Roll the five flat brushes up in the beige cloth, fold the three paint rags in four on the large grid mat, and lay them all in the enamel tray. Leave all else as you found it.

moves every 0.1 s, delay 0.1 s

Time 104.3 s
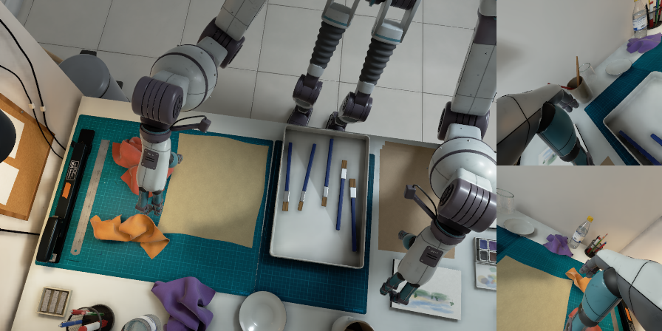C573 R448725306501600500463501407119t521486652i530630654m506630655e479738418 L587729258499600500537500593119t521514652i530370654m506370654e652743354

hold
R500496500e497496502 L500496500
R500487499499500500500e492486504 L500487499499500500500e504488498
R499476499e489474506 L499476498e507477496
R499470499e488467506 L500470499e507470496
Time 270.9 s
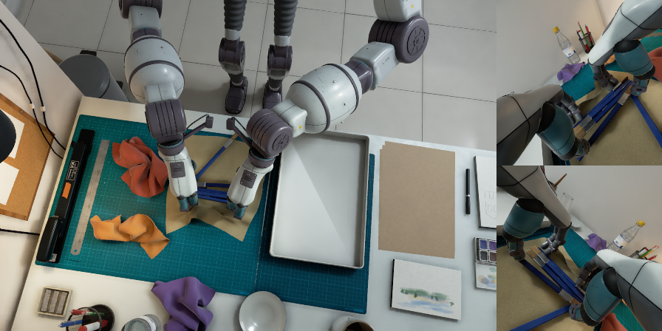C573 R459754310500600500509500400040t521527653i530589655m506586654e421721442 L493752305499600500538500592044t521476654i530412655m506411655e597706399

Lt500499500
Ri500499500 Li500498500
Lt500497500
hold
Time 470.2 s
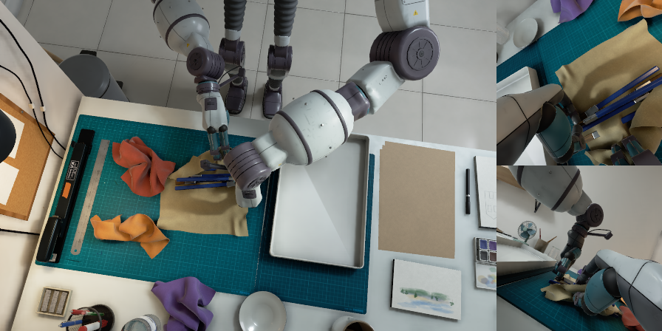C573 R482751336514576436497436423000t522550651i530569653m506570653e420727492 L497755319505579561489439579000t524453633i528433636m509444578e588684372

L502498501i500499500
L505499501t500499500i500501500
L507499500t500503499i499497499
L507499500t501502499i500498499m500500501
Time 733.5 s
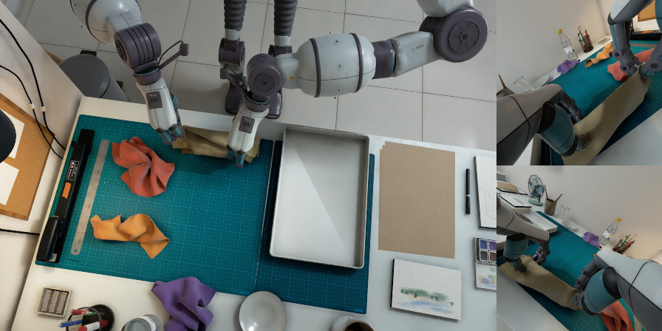C573 R450737349514599500506500400000t521551651i530569654m506569654e374700468 L491750340493600501525501597026t522465653i530419654m506418654e616682384

Lt500495499i500503499m500502499
Lt501490498i500507499m500503499
Li500506499
Lt500494498i500504499m500503499
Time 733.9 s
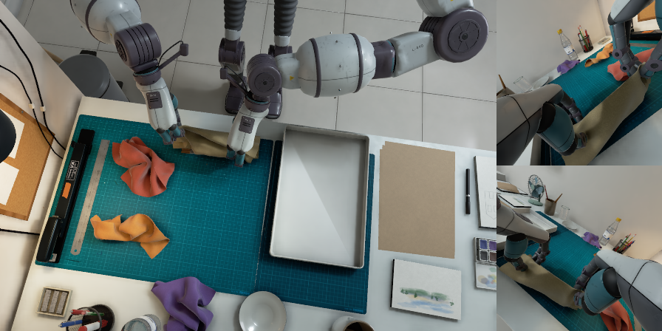C573 R450737349514599500506500400000t521551651i530569654m506569654e374700468 L491750340493600501525501597017t522459652i530423653m506420654e616682384

L501500501t500496499i500503499m500503500
Le500497498
hold
Lt500498500i500502500m500501500
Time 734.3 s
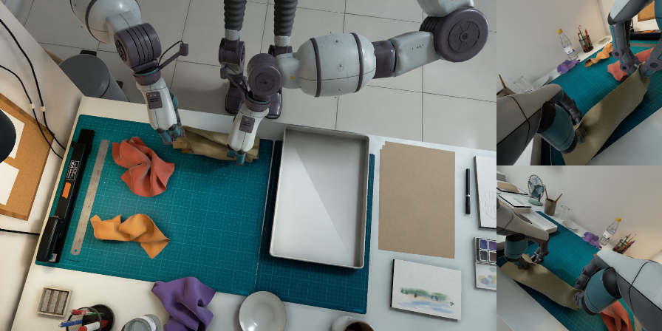C573 R450737349514599500506500400000t521551651i530569654m506569654e374700468 L491750340493600501525501597007t522453650i530428652m506424653e616682384

L500500500501500500500t500498500m500502500
L500500500t500498500i500502500
L500500500t500497500i500502500m500502500
Li500503500m500502500
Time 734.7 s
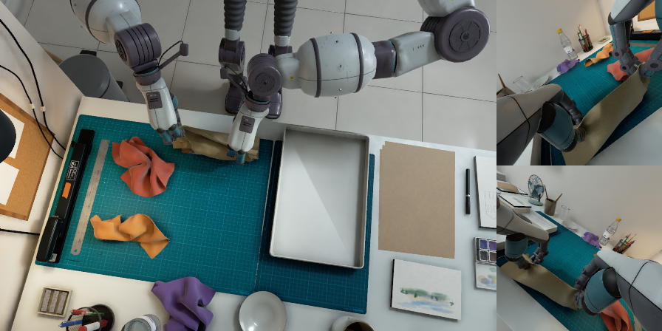C573 R450737349514599500506500400000t521551651i530569654m506569654e374700468 L491750340493600502525500597003t522451651i530429653m506425653e616681383

hold
L500500501t500497499i500504499m500502499
Lt500496499m500502500
hold
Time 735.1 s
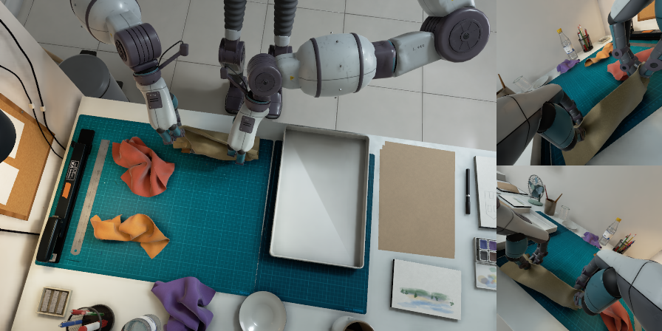C573 R450737349514599500506500400000t521551651i530569654m506569654e374700468 L491750340493600502525500597001t522451651i530430653m506427653e616681383

hold
Li500504499m500502500
Lt501496499i500505499m500502499
hold
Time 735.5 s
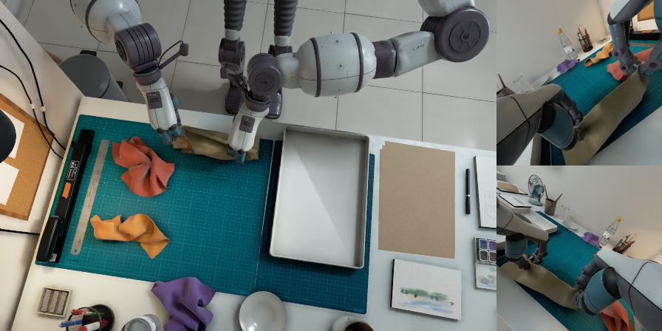C573 R451737349514599500506500400000t521551651i530569654m506569654e374700468 L491750341493600502525500597000t522450651i530430653m506429654e616681383

Lt501495499
Lm500501500
Li499505498
Lt501495498m500501500
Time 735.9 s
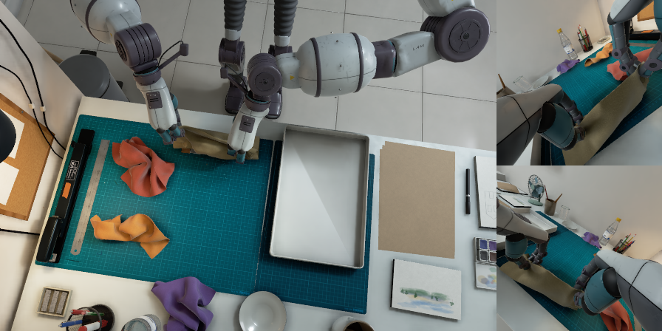C573 R451737349514599500506500400000t521551651i530569654m506569654e374700468 L491750341493600502525500597000t522450651i530431654m506430653e616681383

Lt501494498
R500500501 L500499501
R500501503 L501495502m500501500
R501501505500500501500 L501492504
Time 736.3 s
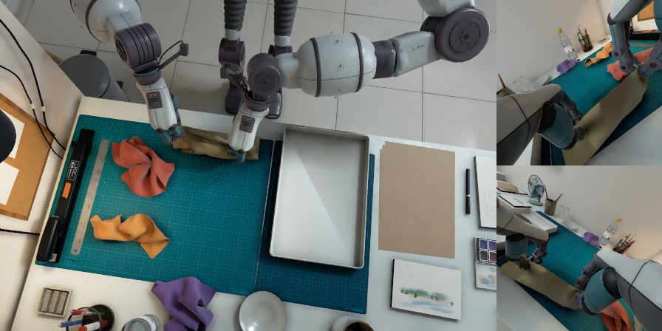C573 R451737349514599500506500400000t521551651i530569654m506569654e374700468 L491750341493600502525500597000t522450651i529431654m506430653e616681383

R501501505 L501491505
R502501505 L500491505
R501502505501500501500 L501491504
R501502506500500501500 L501492505
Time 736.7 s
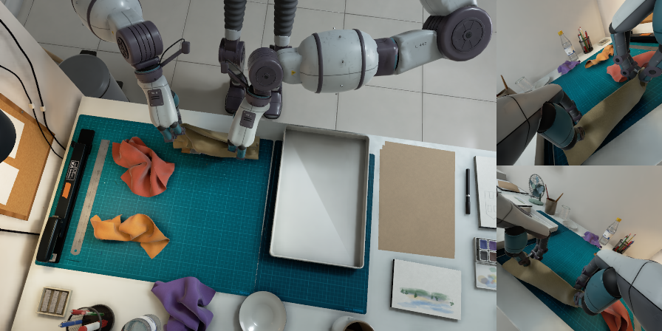C573 R451737351513599500506499400000t521551651i530569654m506569654e374700469 L491747343493600502525500597000t522450651i529431653m506430653e617681384

R502502507499500501500 L502494508499500500500
R502503509498500500500 L502496511498500500500
R502503510497500500500 L502497512497500500500
R502503510497500501500 L502497512497500500500e504500503
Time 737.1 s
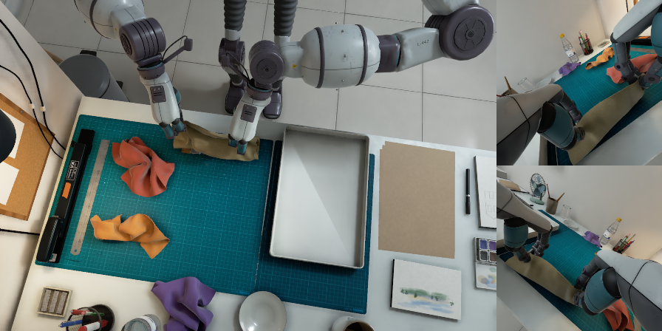C573 R451738354512599499506498400000t521551651i530569654m506569654e374700472 L492744345493600500525501597000t522450651i529431653m506431653e619681384

R502503510 L502497511498500501500
R502503509498500500500 L501496510498500501500
R502504509498500500500 L501497511498500501500
R502502507498500500500 L501497508498500500500
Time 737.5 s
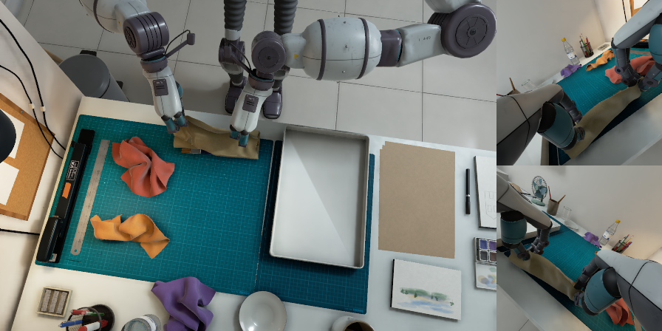C573 R452740358511599496506495400000t521551651i530569654m506569654e373700477 L493743350492600497525505597000t522450651i529431653m506431653e620681386

R501501504 L501498504
L501500501
hold
hold
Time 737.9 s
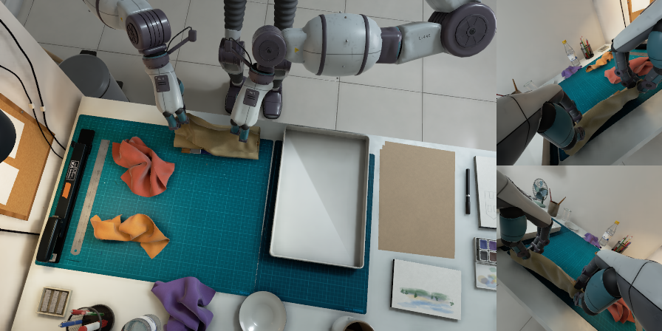C573 R453740359511599494506493400000t521551651i530569654m506569654e373700479 L493742352492600495525507597000t522450651i529431653m506431653e621682387

hold
hold
hold
hold
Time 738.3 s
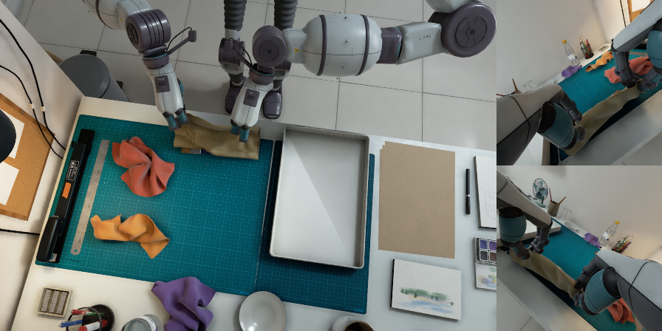C573 R453740359511599494506493400000t521551651i530569654m506569654e373700479 L493742352492600495525507597000t522450651i529431653m506431653e621682387

hold
hold
hold
hold
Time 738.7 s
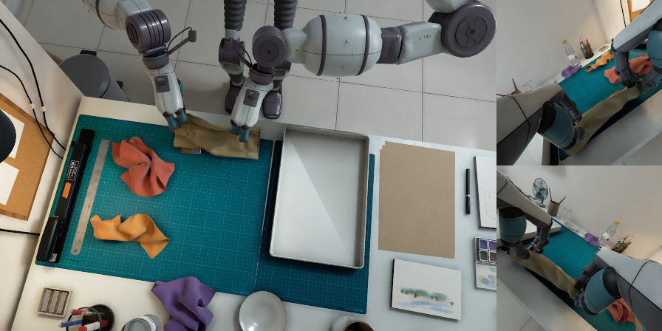C573 R453740359511599494506493400000t521551651i530569654m506569654e373700479 L493742352492600495525507597000t522450651i529431653m506431653e621682387

hold
hold
hold
hold
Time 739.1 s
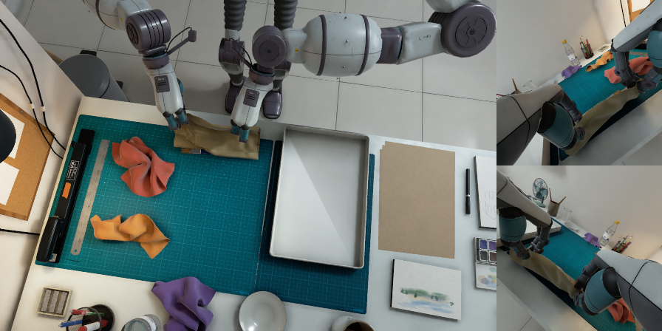C573 R453740359511599494506493400000t521551651i530569654m506569654e373700479 L493742352492600495525507597000t522450651i529431653m506431653e621682387

hold
hold
hold
hold
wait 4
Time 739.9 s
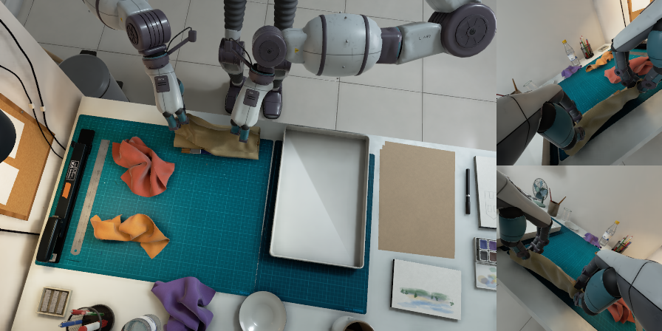C573 R453740359511599494506493400000t521551651i530569654m506569654e373700479 L493742352492600495525507597000t522450651i529431653m506431653e621682387

R500502504 L501501505
R501505508 L502502510
R502506511 L502503513
R502505511 L502502513
R502505510 L502503512e502501503
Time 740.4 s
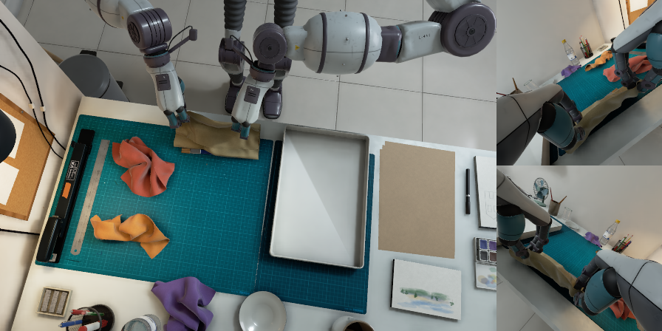C573 R453741361511599494506493400000t521551651i530569654m506569654e373700482 L494742355492600495525507597000t522450651i529431653m506431653e622683389

R502506509 L502503511e502501502
R501507508500500501500 L501504510e501502503
R501508507501500501500 L501506509501500500500e500503503
R501507506 L501506508501500500500
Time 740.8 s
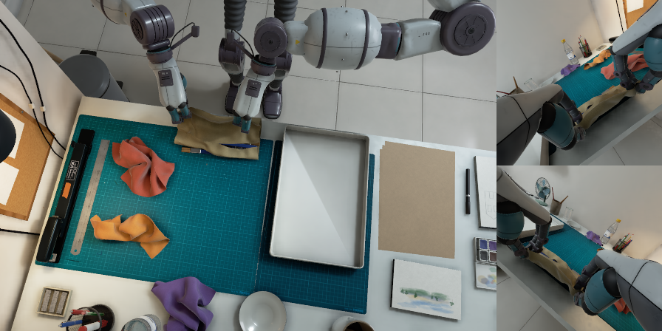C573 R454744366511599494506493400000t521551651i530569654m506569654e373700485 L495744360492600495525507597000t522450651i529431654m506431653e623684390

R501508506501500501500 L501507508502500500500
R501507505501500501500 L501505507
R501507506e499499501 L501505507501500499500
R501507506502500500500e498498501 L501506508501500499500
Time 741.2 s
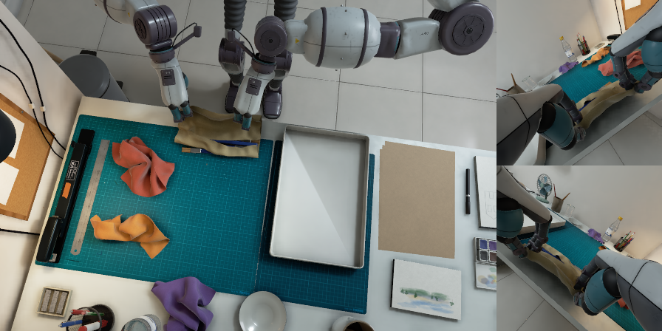C573 R454747368510599495506494400000t521551651i530569654m506569654e374700487 L495746363492600497525505597000t522450651i529431654m506431653e623685392

R501507505 L501506508
R501504503 L501503504501500500500
hold
R500500500500500501500 L500500500
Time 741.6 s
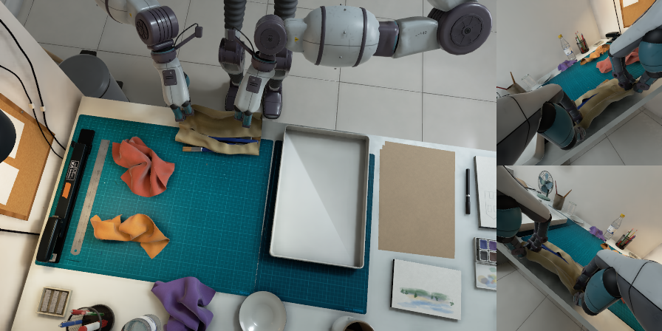C573 R454750370510599497506496400000t521551651i530569654m506569654e374700488 L495749366493600498525504597000t522450651i529431654m506431653e623686393

hold
hold
hold
hold
